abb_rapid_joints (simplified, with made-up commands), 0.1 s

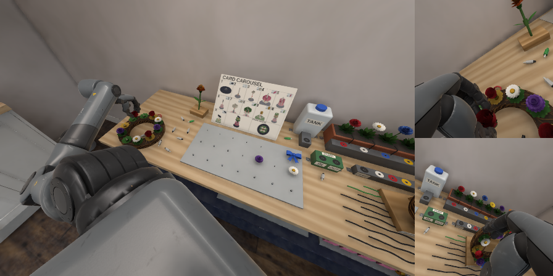R joints 29 79 2 127 74 -93 43, 520 -312 419, 0 0 -100, 100 0 0, 96, tips 17 -13 122, 29 106 123, 6 107 125, -18 107 121. L joints -38 45 55 101 62 -68 -4, 236 737 172, 0 0 -100, -85 -53 1, 27, tips 17 -26 123, 26 -69 124, 6 -69 124, -13 -42 57. Torso joints 718. Base. Head 45 50. Camera 105 54 649, 46 46 -76, 71 -71 0
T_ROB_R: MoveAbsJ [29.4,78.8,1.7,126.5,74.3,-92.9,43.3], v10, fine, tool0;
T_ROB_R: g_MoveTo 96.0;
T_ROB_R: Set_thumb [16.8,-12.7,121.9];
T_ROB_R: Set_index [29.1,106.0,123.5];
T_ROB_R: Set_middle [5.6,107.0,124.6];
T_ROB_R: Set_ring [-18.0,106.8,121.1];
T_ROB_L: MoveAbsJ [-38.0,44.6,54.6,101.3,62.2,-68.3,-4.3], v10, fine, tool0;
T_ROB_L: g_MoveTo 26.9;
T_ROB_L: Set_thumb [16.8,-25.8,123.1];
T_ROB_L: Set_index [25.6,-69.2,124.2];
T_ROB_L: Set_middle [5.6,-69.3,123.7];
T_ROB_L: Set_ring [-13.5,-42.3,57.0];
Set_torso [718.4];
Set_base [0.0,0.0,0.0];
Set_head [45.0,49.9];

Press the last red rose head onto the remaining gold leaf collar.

T_ROB_R: MoveAbsJ [29.6,78.8,1.5,126.5,74.2,-92.9,43.3], v10, fine, tool0;
T_ROB_L: MoveAbsJ [-36.0,49.1,56.6,89.1,66.6,-67.4,-13.0], v500, fine, tool0;
T_ROB_L: g_MoveTo 12.4;
T_ROB_L: Set_thumb [17.8,-38.0,120.0];
T_ROB_L: Set_index [24.7,-62.1,122.5];
T_ROB_L: Set_middle [5.6,-64.4,122.5];
T_ROB_L: Set_ring [-13.3,-41.9,57.3];
Set_head [44.9,49.9];
